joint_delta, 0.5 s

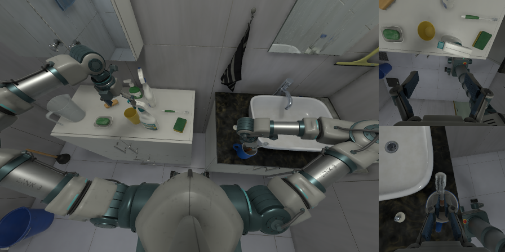R joints 132 55 -136 141 -87 98 -5, 291 -341 976, -11 -53 -84, -99 17 2, 9. L joints -18 132 35 107 129 -85 36, 417 309 1160, 0 0 -100, 0 -100 0, 96. Torso joints 342. Base. Camera 79 1 1625, 45 1 -89, 2 -100 0

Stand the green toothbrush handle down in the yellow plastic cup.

R500499501499501501499527
